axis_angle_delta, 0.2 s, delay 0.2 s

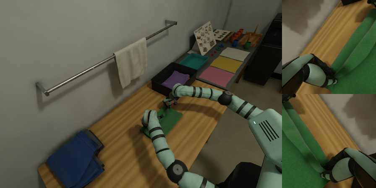R 763 -136 827, -17 -2 -98, 97 16 -17, 1, tips 13 30 105, 18 43 106, 6 44 106. L 772 103 829, -17 3 -99, -97 18 17, 1, tips 13 -30 106, 17 -43 106, 6 -43 105. Base. Camera 388 485 1644, 53 -51 -68, -74 -66 -9

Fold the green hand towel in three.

right position: 0.0 0.0 0.0; gripper: 0.0; thumb: 0.4 3.4 -1.8; index: -0.3 -2.1 -1.2; middle: -0.2 -1.1 -0.6
left position: -0.2 0.1 0.0; gripper: 0.0; thumb: 0.3 -3.6 -1.9; index: -0.2 2.0 -1.1; middle: -0.2 1.0 -0.5
